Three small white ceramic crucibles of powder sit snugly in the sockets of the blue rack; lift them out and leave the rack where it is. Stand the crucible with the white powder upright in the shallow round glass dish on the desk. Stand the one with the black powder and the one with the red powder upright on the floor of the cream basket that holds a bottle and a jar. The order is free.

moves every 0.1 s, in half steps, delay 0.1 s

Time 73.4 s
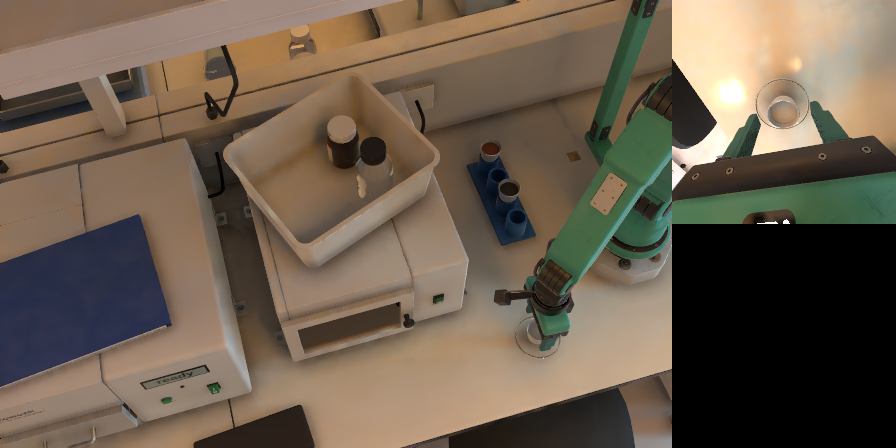C559 R572853403500600500481500598071

R448432574499536502500
R440436602498544503500
R439444624495550506500
R444450637493552512500
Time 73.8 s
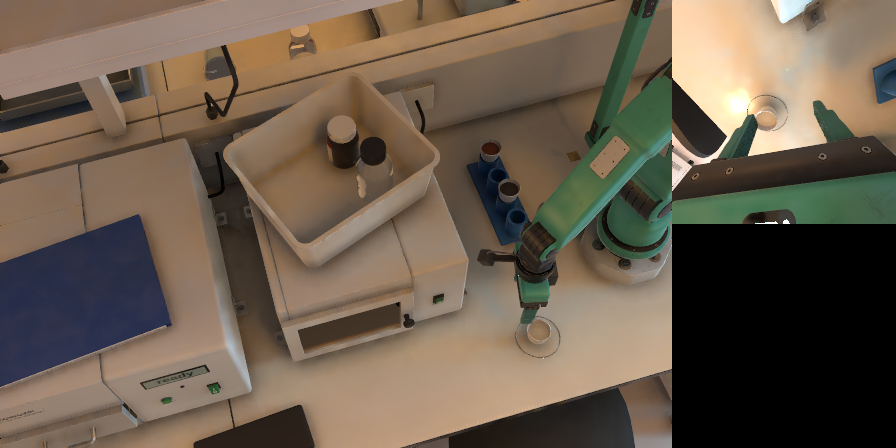C559 R563842416498600499501501600079

R451456645494552518500
R461462652495550521500
R470466659497550525500
R481470665501548526500
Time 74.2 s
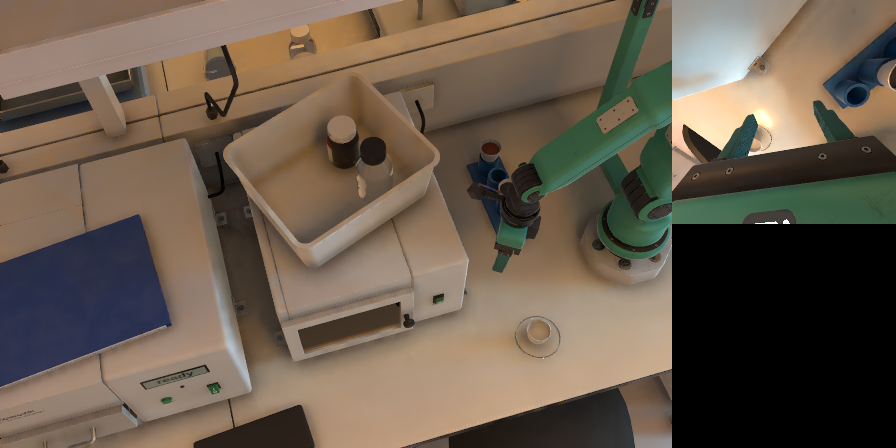C559 R555834440487599498531506595079

R493472668504550528500
R505476672507550525500
R518482675509554519500
R525488672509554514500
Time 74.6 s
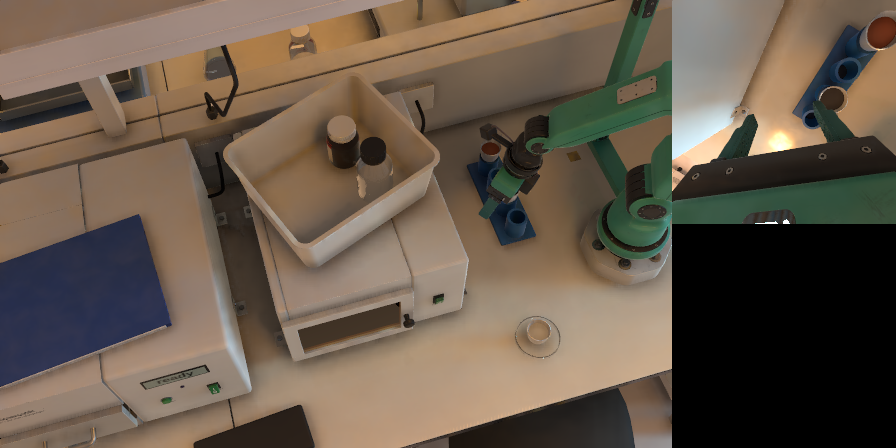C559 R554829466473596505556511582079

R531496667507554510500
R531504651507548508500
R529514630505540504500
R522520598503530502500
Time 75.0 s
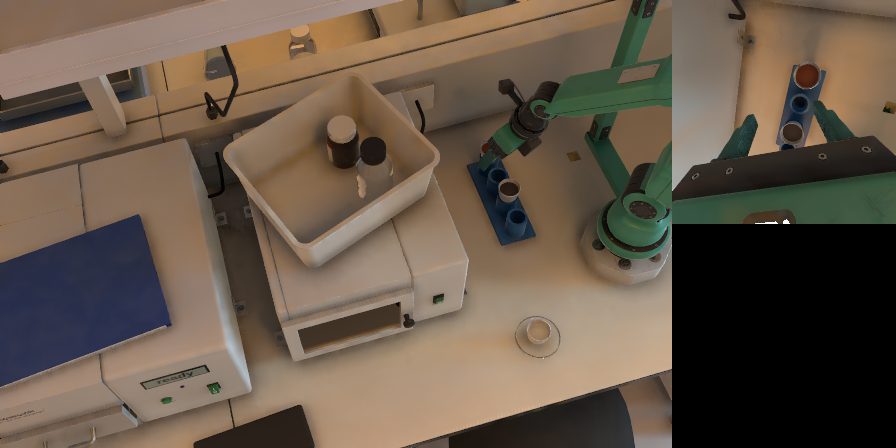C559 R558829492471594517577512562079

R514524565502518501500
R507520538
R503514520501504498500
hold
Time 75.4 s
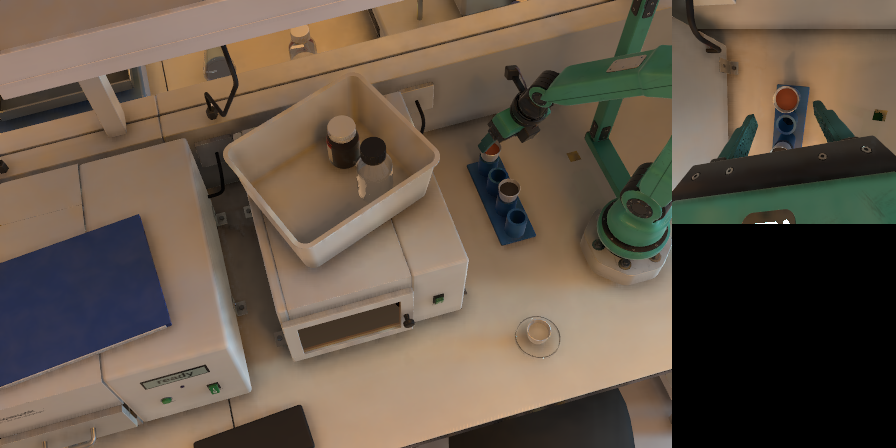C559 R560832502473594521583512554079

hold
hold
R502500501500500500500
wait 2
R496512502
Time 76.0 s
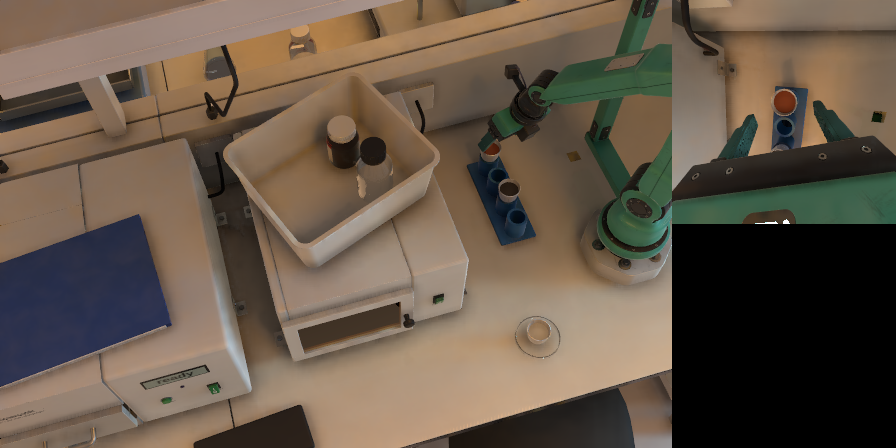C559 R560833503473594521584512554079

R492526507
R489542509
R487550511
R487548511
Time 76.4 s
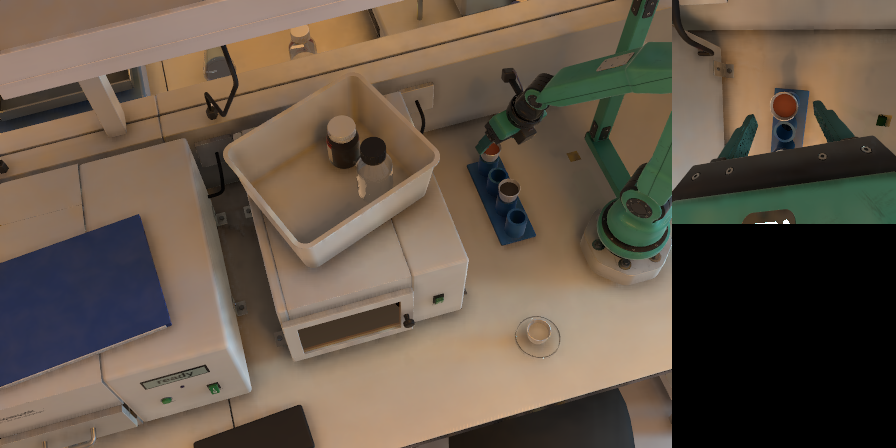C559 R559837504473594521584512554079

R489538509
R491526506
R495518504
hold
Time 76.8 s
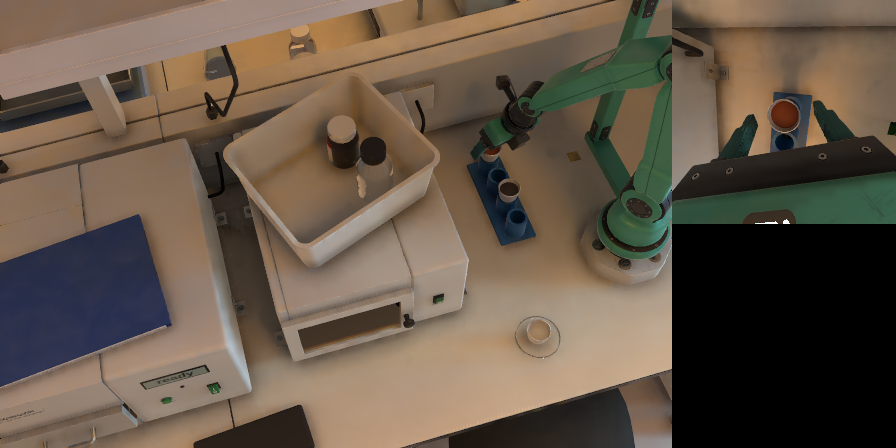C559 R557844505473594521584512554079

hold
hold
R500500500500500500462
hold
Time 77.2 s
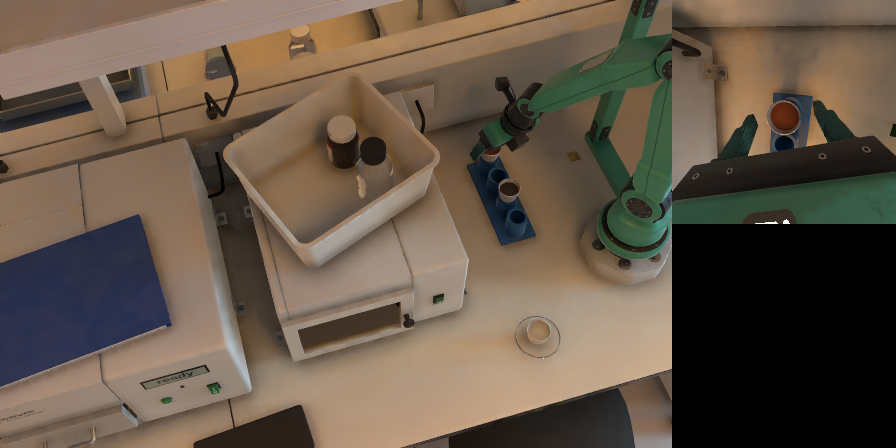C559 R557845505473594521584512554079

hold
hold
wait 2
R500498500
R500488500
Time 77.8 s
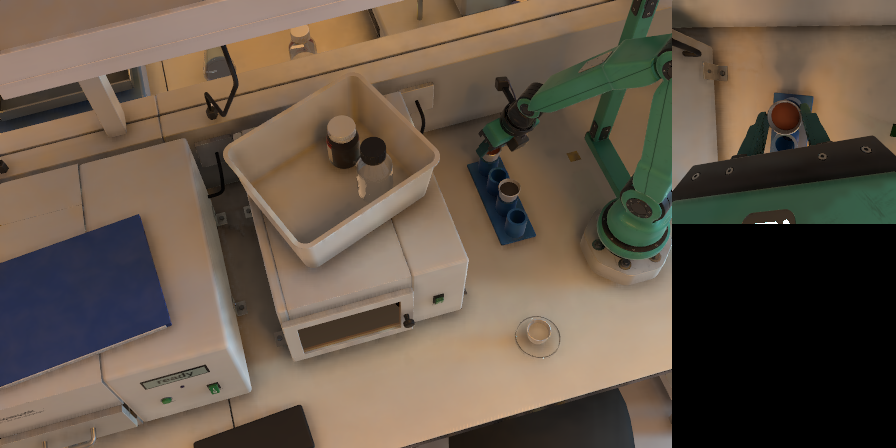C559 R557845505473594521584512554044

R500474500
R500456500
R500444500
R500446500
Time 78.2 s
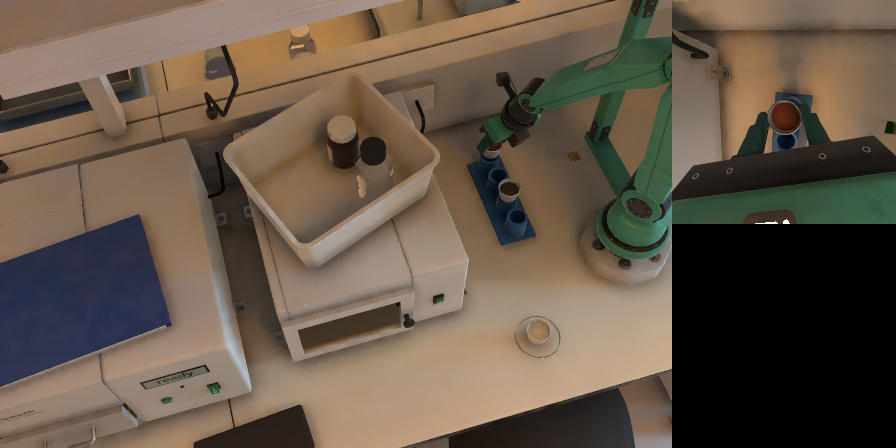C559 R557840505473594521584512554044

R500458500
hold
R500490500
hold
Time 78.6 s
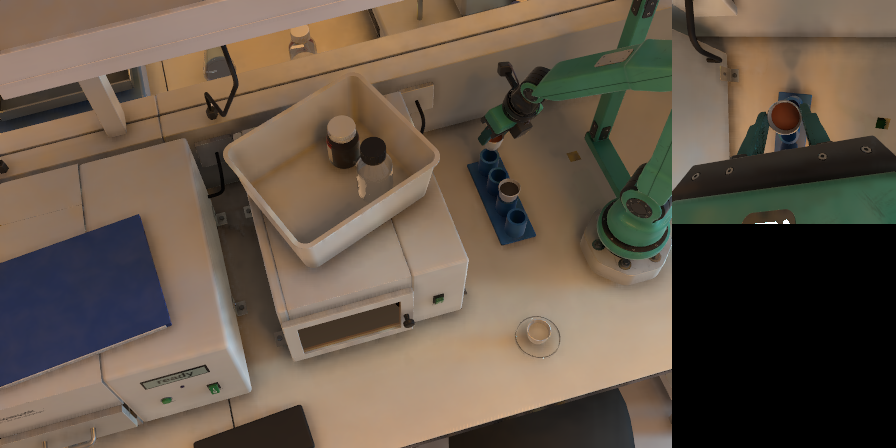C559 R557833505473594521584512554044

hold
hold
R496486499
R490470497500498500500
R475440494500494500500
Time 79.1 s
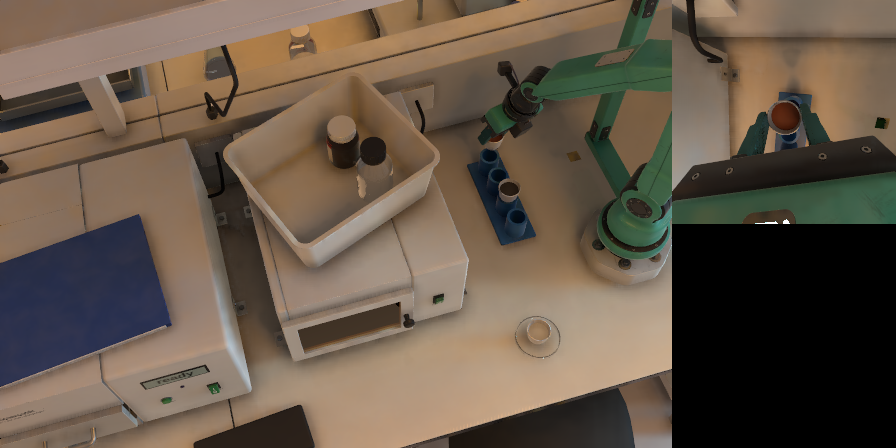C559 R557833505473594521584512554044

R459414488500488500500
R443390483500484500500
R431378476500482500500
R423372473500480500500
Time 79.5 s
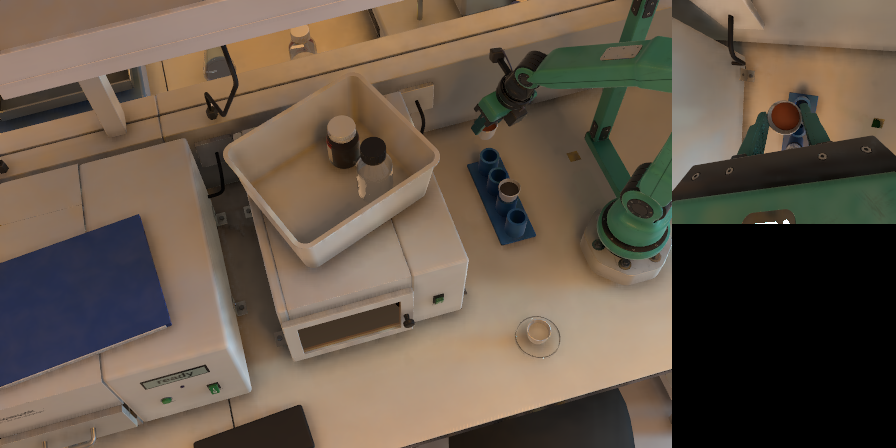C559 R551820504472594520581512558044

R417372471500480500500
R414374469500480500500
R409376468500482500500
R406380466499482502500
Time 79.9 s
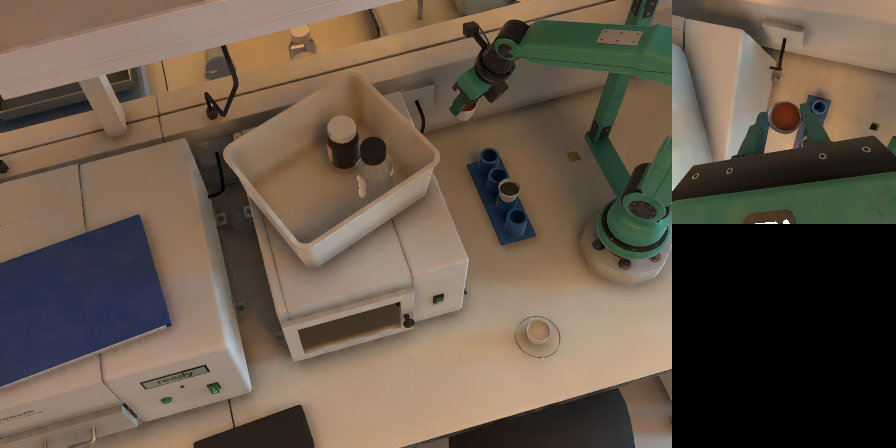C559 R538798500470594516573511567044

R403384464499482502500
R398392460502480501500
R390402457500480500500
R382418451500480500500
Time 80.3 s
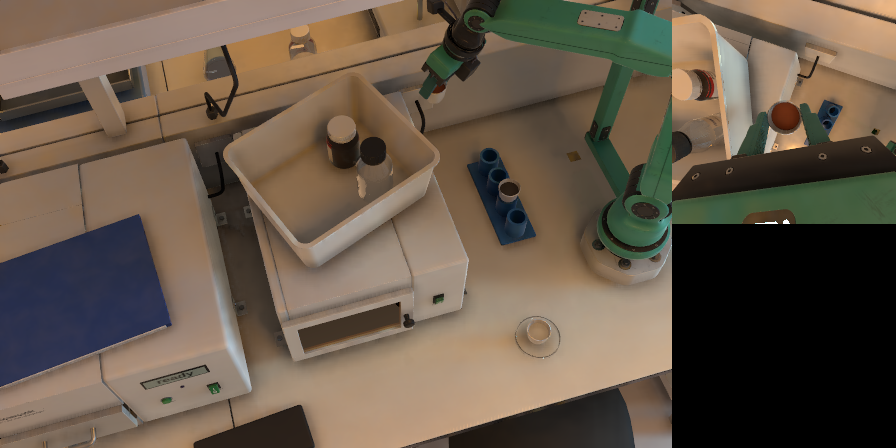C559 R522778495469594513566512575044

R376434446499480502500
R369458441500480503500
R362478438500480503500
R358500436502480501500
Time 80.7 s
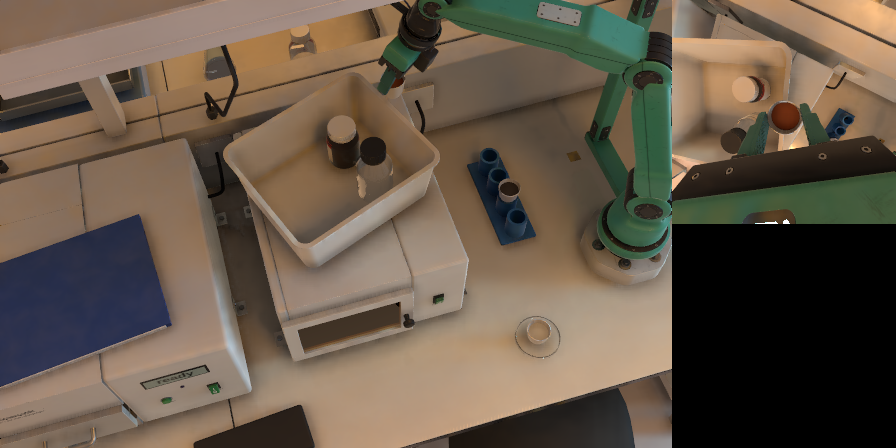C559 R501765486468594509556512582044

R360518434500480500500
R367538435500482500500
R373554437500486503500
R382572441500488503500
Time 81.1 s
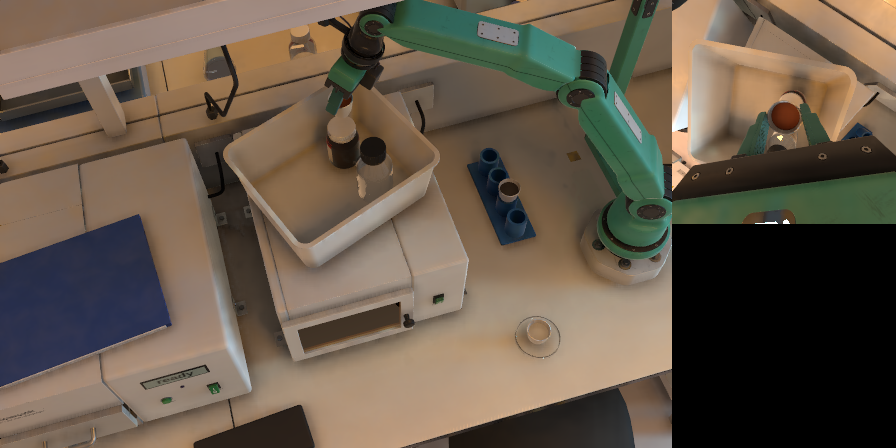C559 R478767476467594505546511588044

R393588444500488503500
R409600451500490500500
R429604458500492500500
R452594470
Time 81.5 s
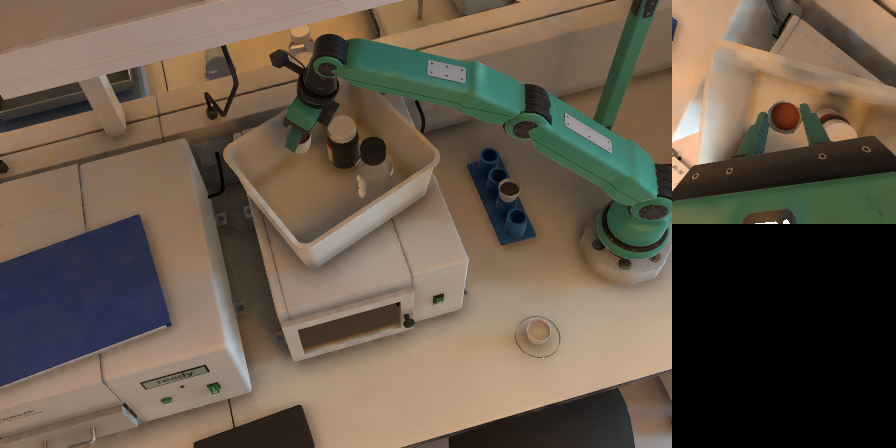C559 R459781467466594503540511591044

R470580480500496503500
R483562490
R492546494
R497532498500500500500
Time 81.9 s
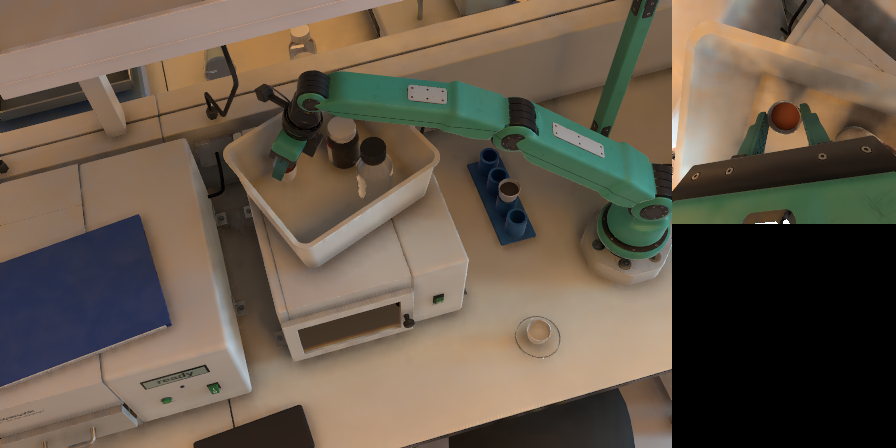C559 R452795463466594502538512592044

R499522502
R499516502
R499510502
R500506500
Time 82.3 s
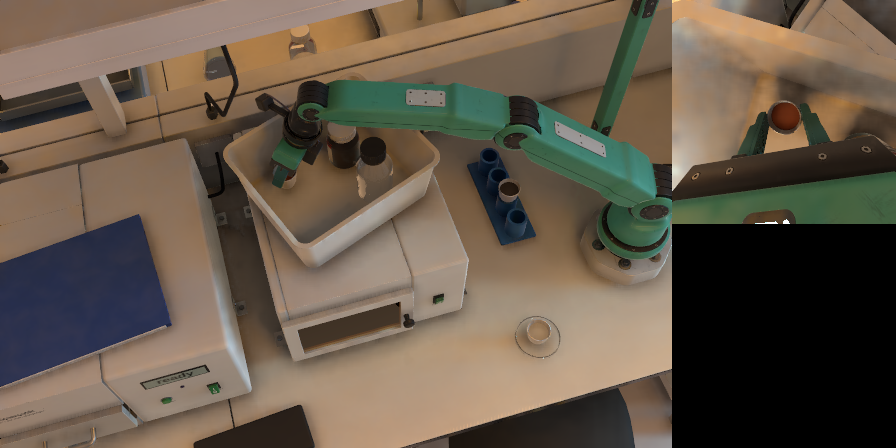C559 R452800462466594502538512592044

hold
hold
hold
R500500500500500500528
hold
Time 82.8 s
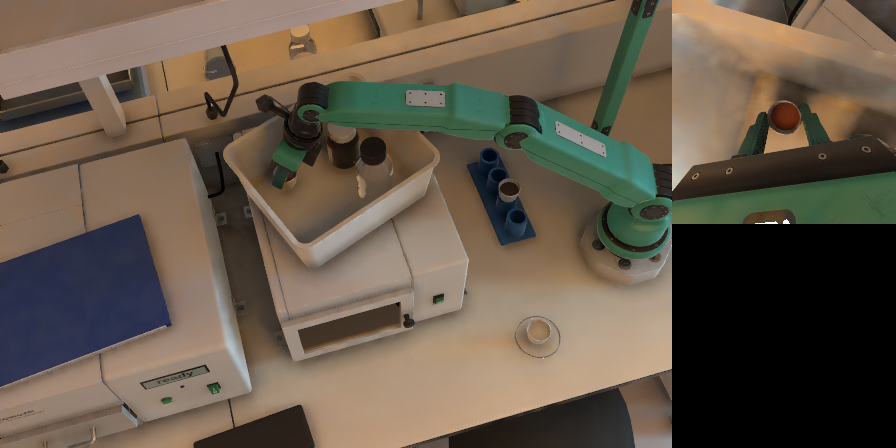C559 R452801462466594502538512592044

hold
hold
hold
hold
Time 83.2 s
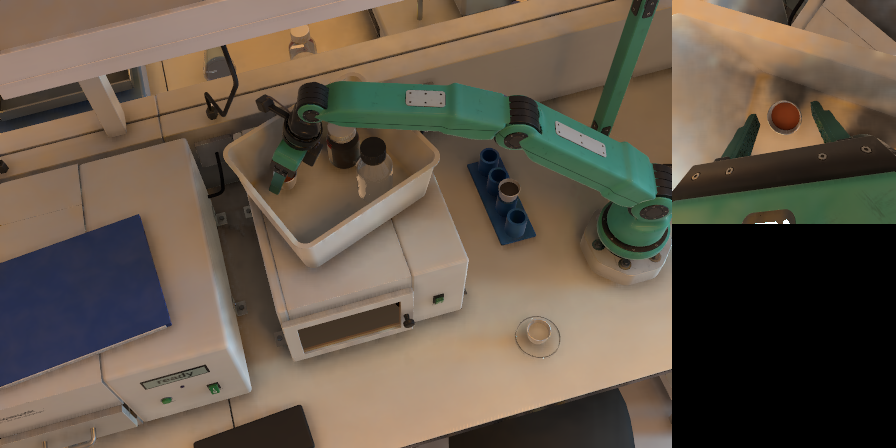C559 R452801462466594502538512592072

R502494501
R503482500
R510458500
R521428505
R535404513500502500500
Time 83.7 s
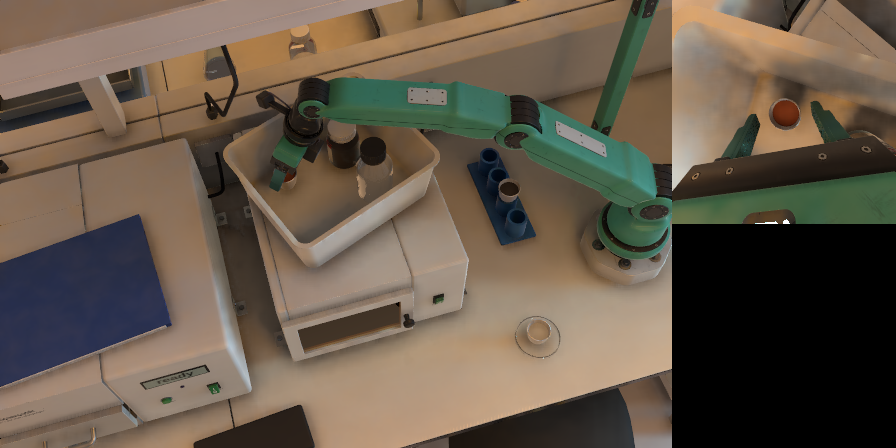C559 R453797462466594502538512592072

R551392522500504500500
R568398530500506500500
R586414538498508499500
R601434544500510497506
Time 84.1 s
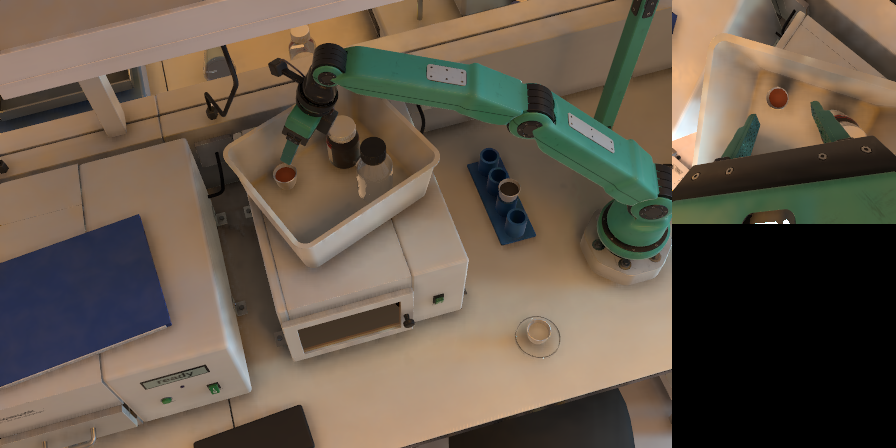C559 R462779466465594503540512591072

R618450549500512497500
R629464550499512494500
R638476549499514494500
R645488546499514492500
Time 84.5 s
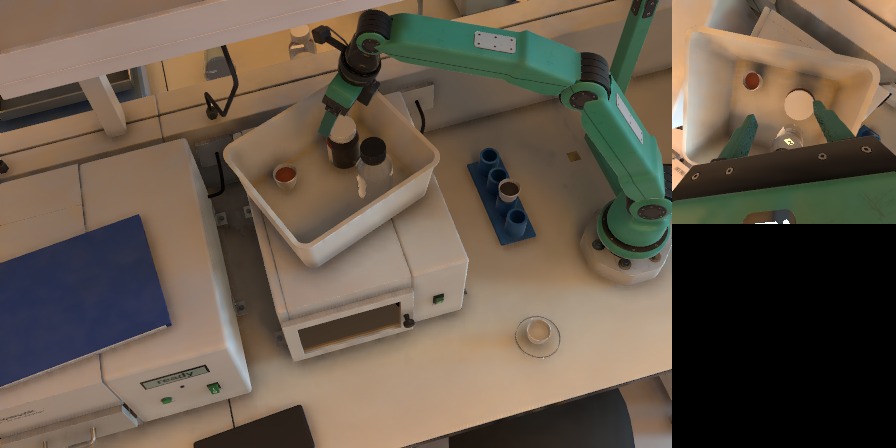C559 R482771474467594505546511588078

R650498543498516489500
R650510538498514486500
R651524534496516485500
R649540527496514485500
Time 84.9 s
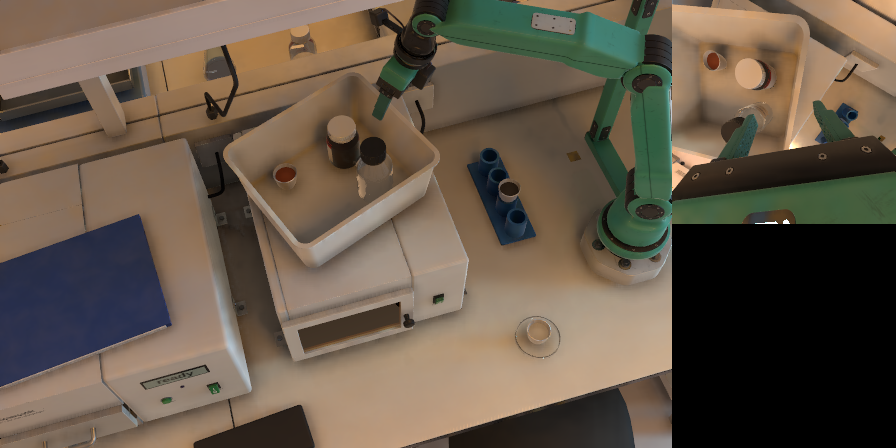C559 R507771481473596507554510584078

R643558518495514484500
R633574508496512482500
R622592503495510484500
R612604496495508484500
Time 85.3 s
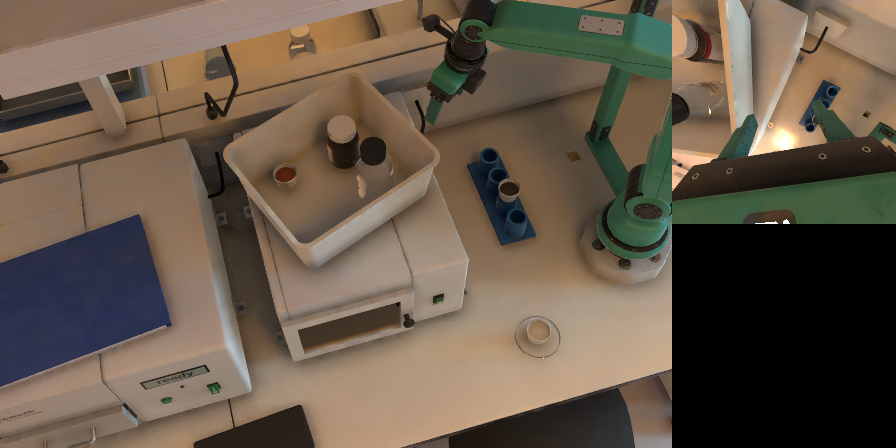C559 R531781483482598506561507579078

R605614492495508486500
R598618488495508486500
R594622487497508490500
R588624485498506493500
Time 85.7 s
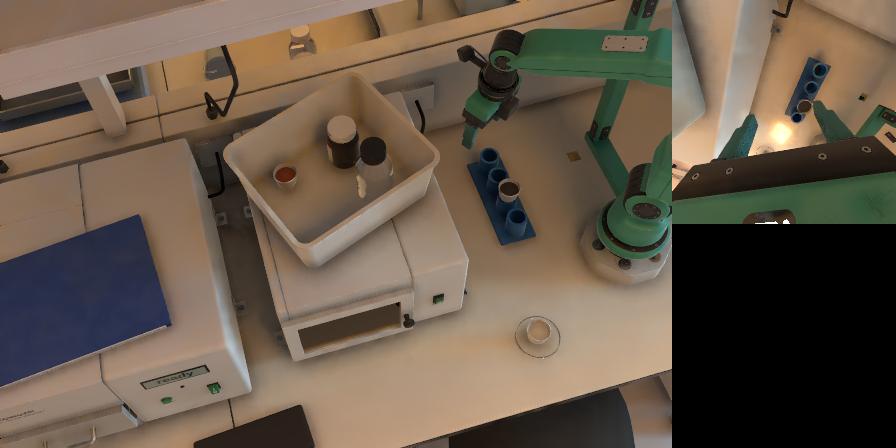C559 R548800481490599504565504576078

R579624486499506494500
R571618488498506496500
R554604490
R539586494
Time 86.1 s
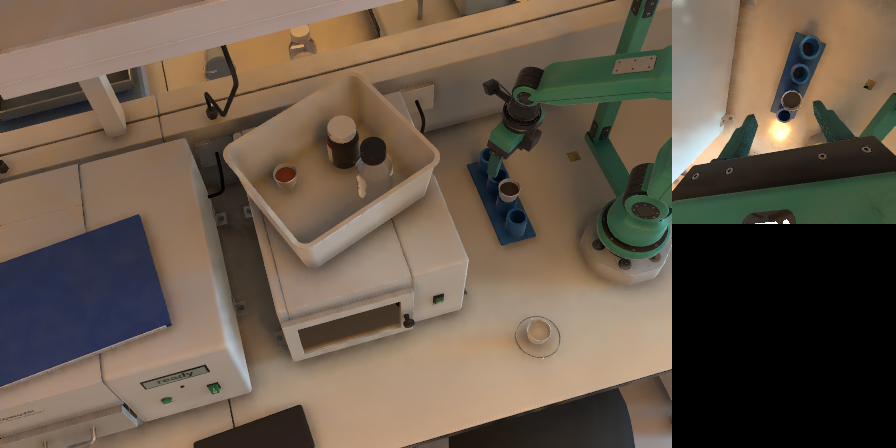C559 R562821479493600503568503573078

R522562497
R511540498500502500500
R503520500
hold
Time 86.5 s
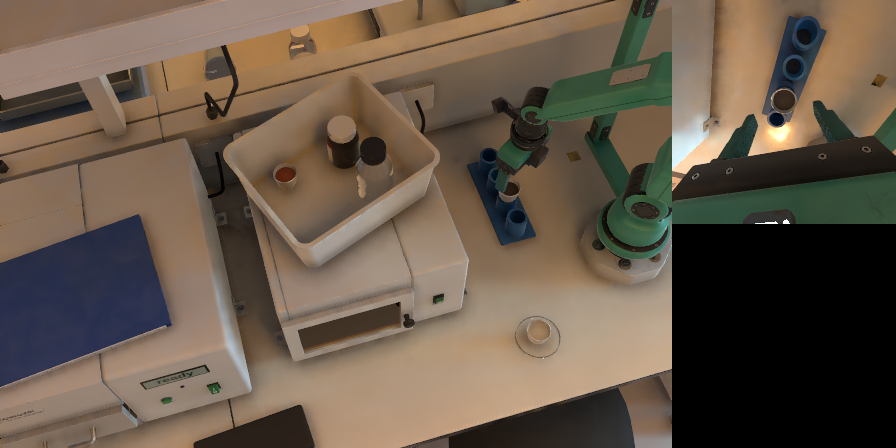C559 R566832478493600503569503572078

R500502500
hold
hold
R500512500
R499526502
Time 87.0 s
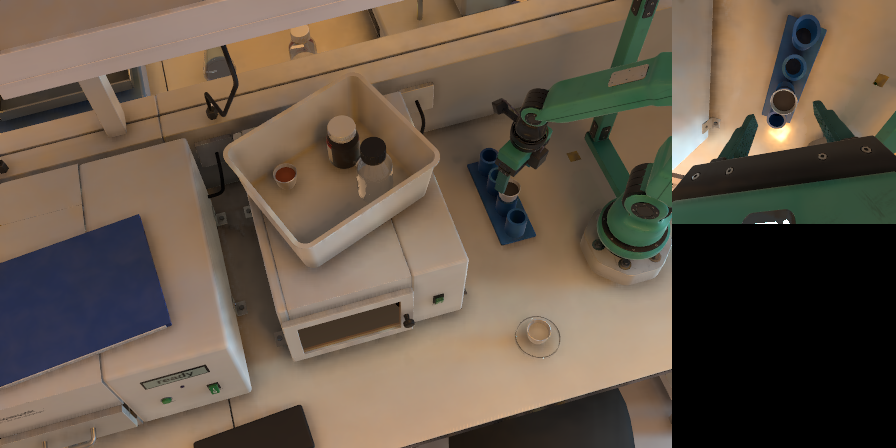C559 R566832478493600503569503572078

R499544502
R499554502
R497550500
R497540500
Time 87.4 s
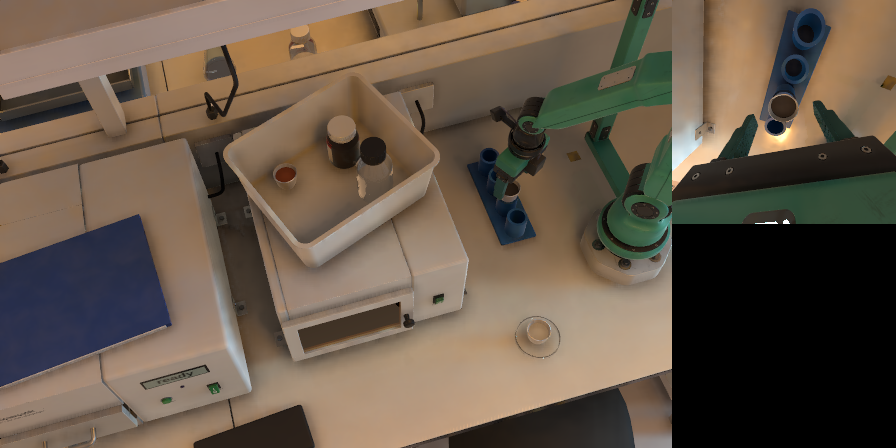C559 R565839478493600503569502572078

R497528500
R499520502
hold
hold
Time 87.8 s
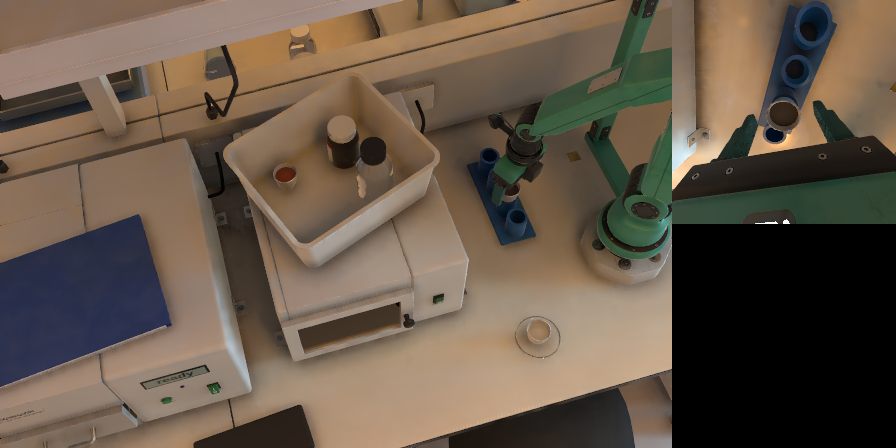C559 R565844478493600503569502572078

hold
R500500500500500500462
hold
hold
hold
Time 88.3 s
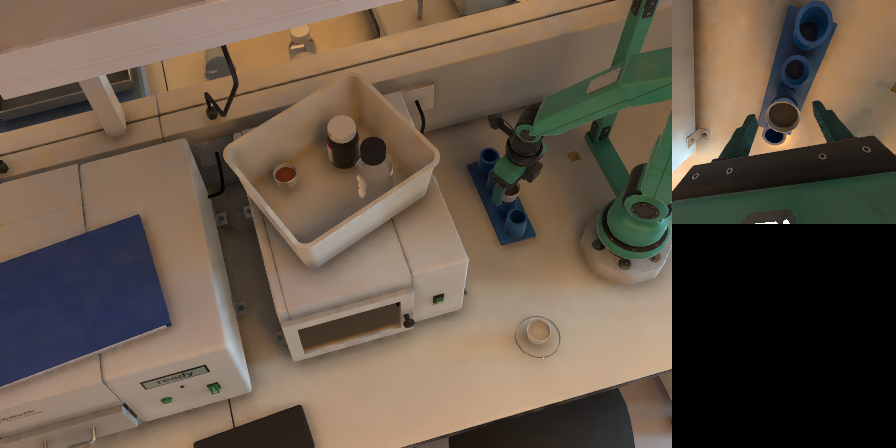C559 R565845479493600503569503572066

hold
hold
R500498500
R500488500
R500474500
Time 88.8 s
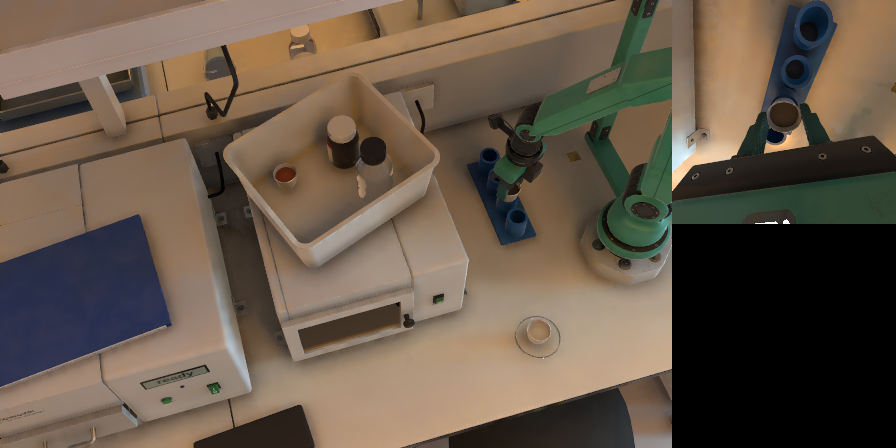C559 R565845479493600503569502572044

R500456500
R500444500
R501446498
R500460500
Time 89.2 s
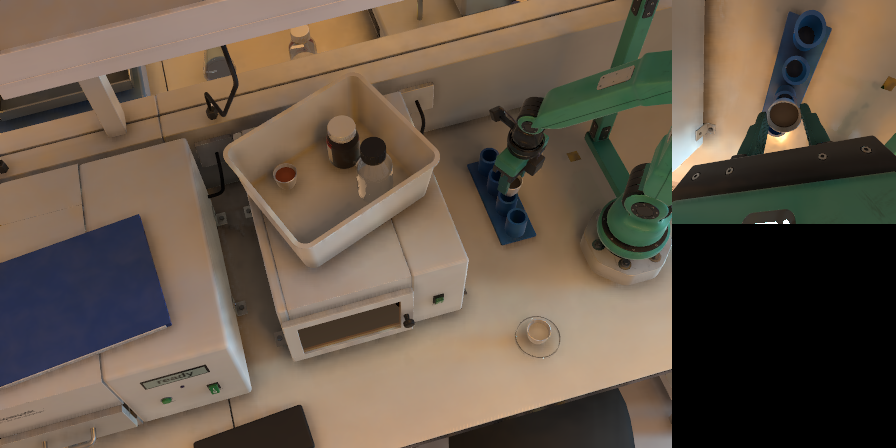C559 R565837479493600503569503572044

R500478500
R500490500
hold
hold
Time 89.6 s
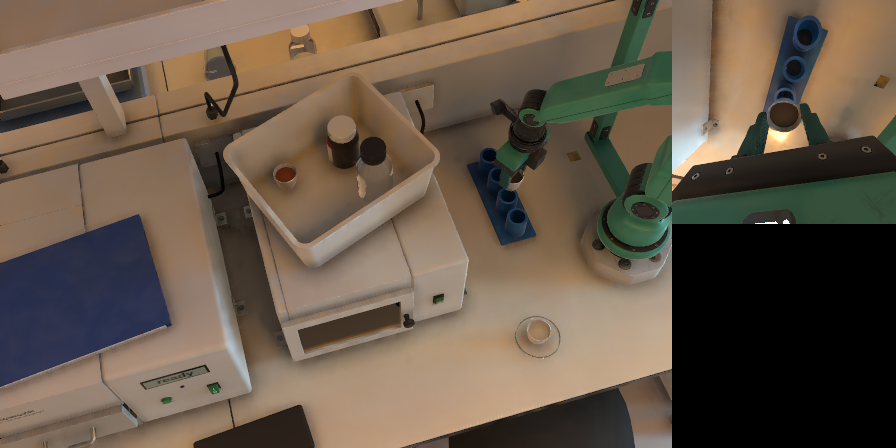C559 R565833478493600503569502572044

hold
R497488498500498500500
R494470495500496500500
R482440487500492500500
R471412479498488499500
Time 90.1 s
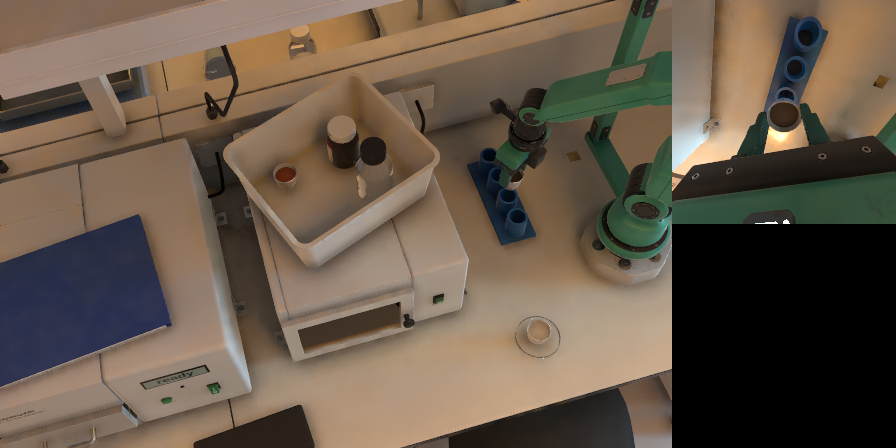C559 R565831478493600503568503573044

R458388469500482500500
R451374462500478500500
R445368457500476500500
R441368455500476500500
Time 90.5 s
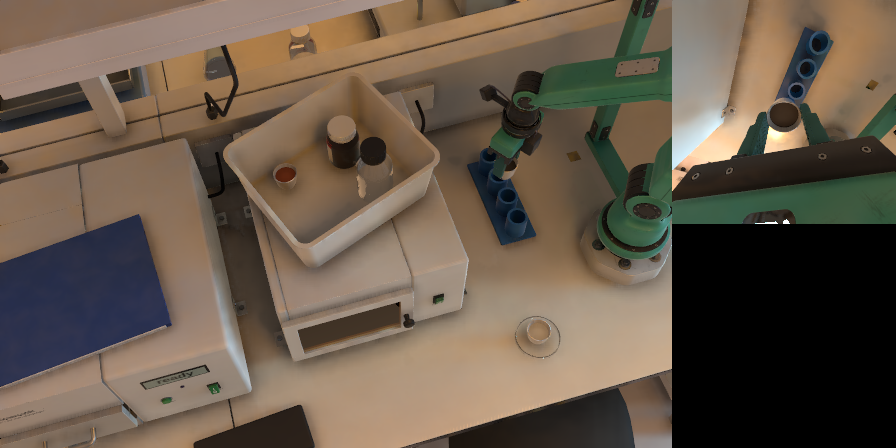C559 R558814474493600502562503579044

R438370452500478500500
R434372452500478500500
R429374451500480500500
R423378449500480500500
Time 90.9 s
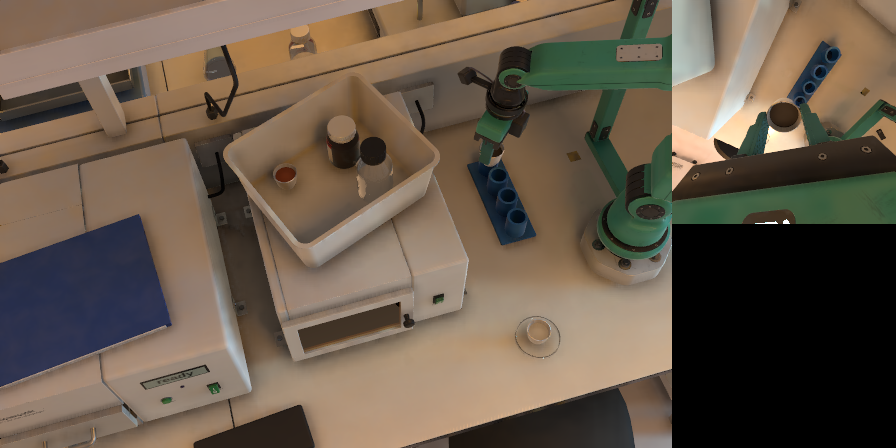C559 R548792466493600501550503586044

R416386446500480500500
R407398444500480500500
R392418441500480500500
R379438441500482500500
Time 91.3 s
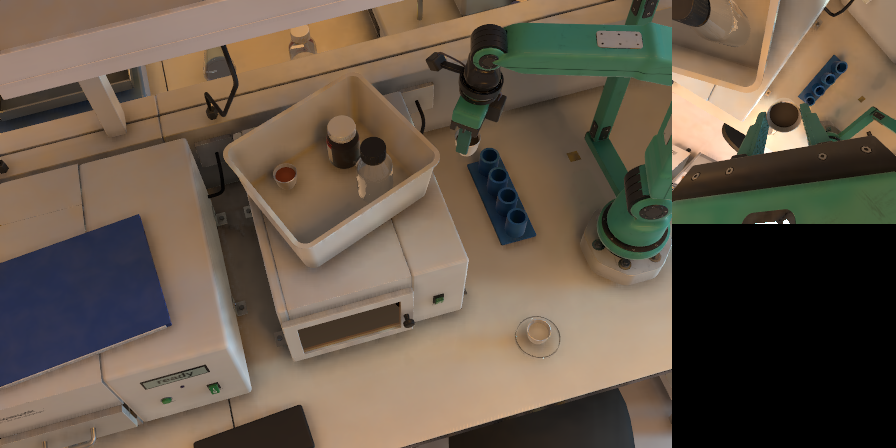C559 R534771458493600500540502592044

R369460441500484500500
R367478442500486500500
R369496446500488500500
R375510451500490500500
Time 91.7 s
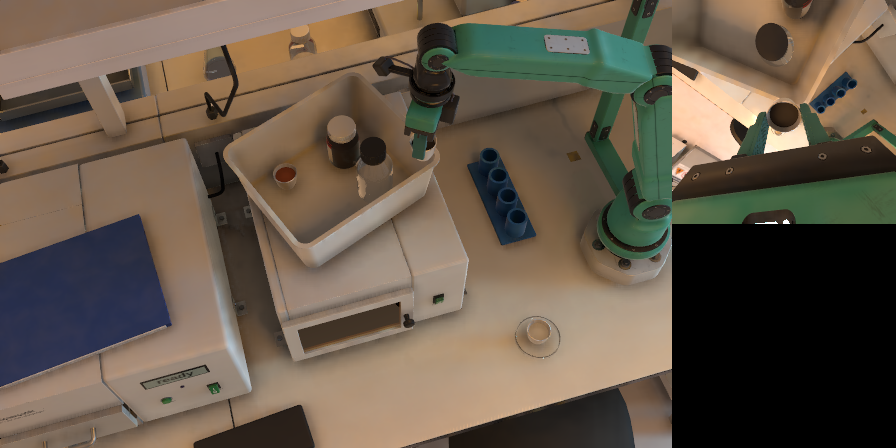C559 R514762448493600500530502595044

R386528459
R400544467499496502500
R410568481
R414588496
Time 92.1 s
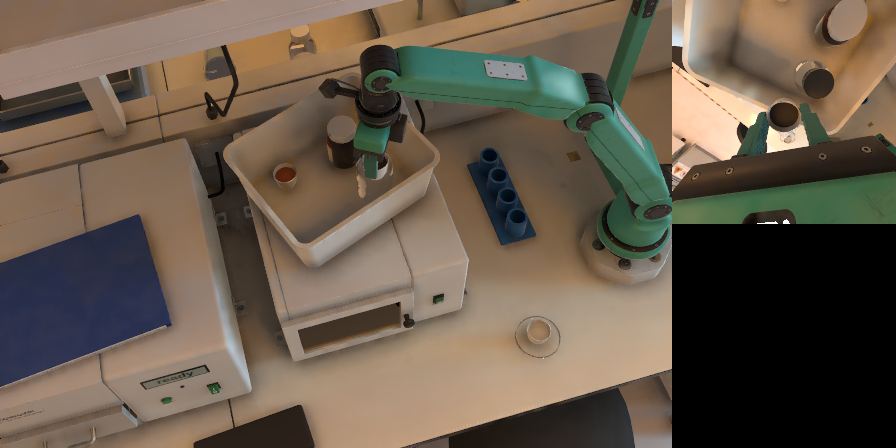C559 R494765441494600499526502597044

R412602512500504500500
R408608524500506500500
R413602528500508500500
R424592526
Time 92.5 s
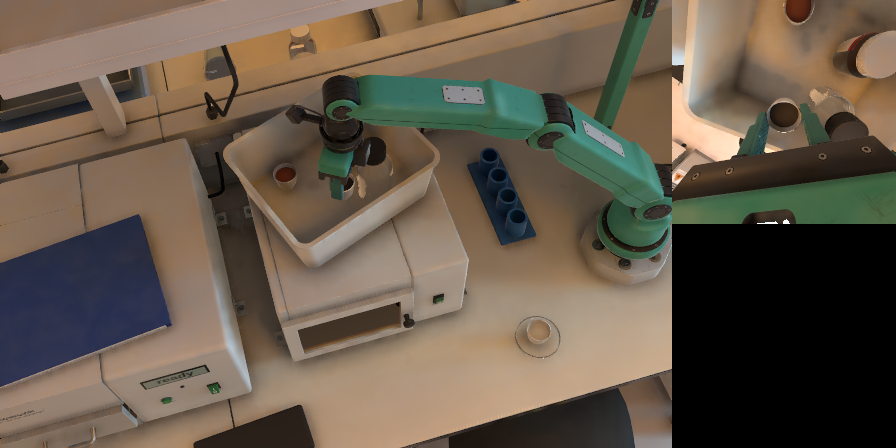C559 R479781442494600500527502596044

R439574522499504502500
R453558517
R466542510499502502500
R475532507500502500500
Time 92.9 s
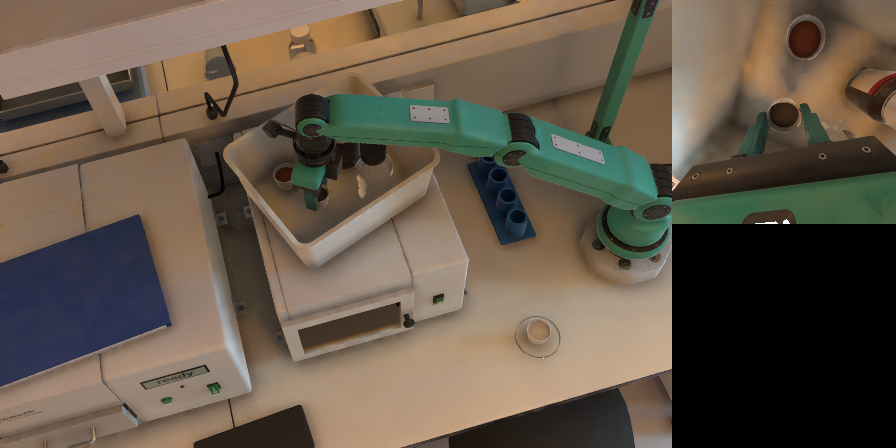C559 R468795446493600500530502595044

R484524505
R489518505
R493514502
hold
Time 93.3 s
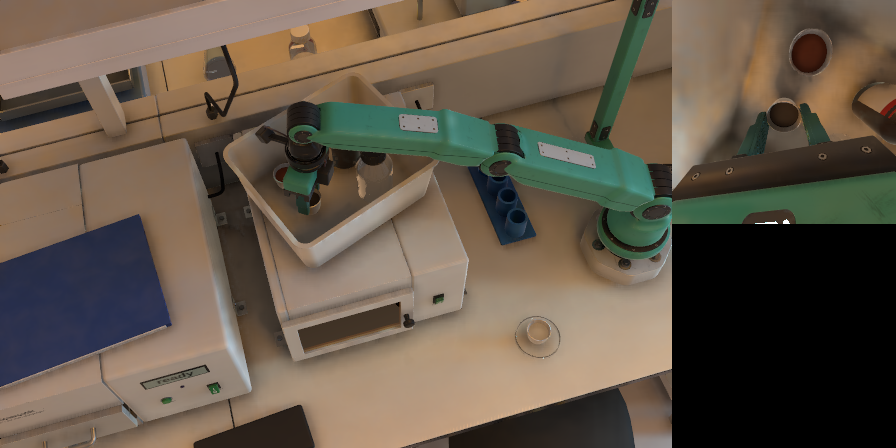C559 R464800447493600500531502595044

R497506500
hold
hold
hold
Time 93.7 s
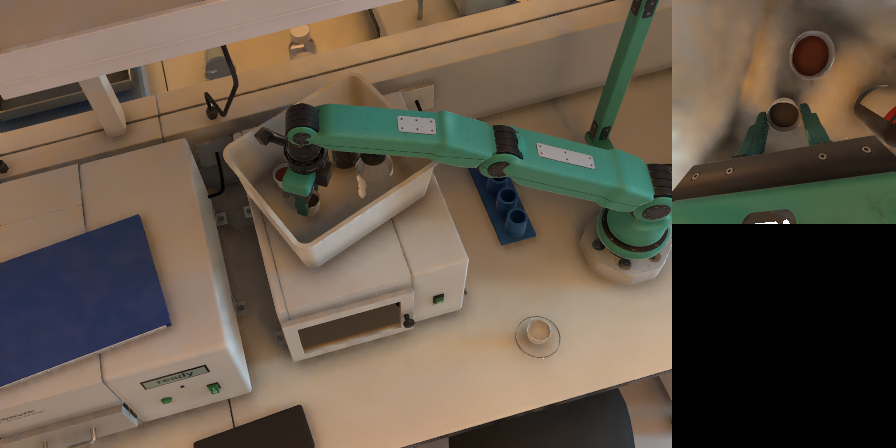C559 R464801447493600500531502595044

R500500500500500500524
hold
hold
hold
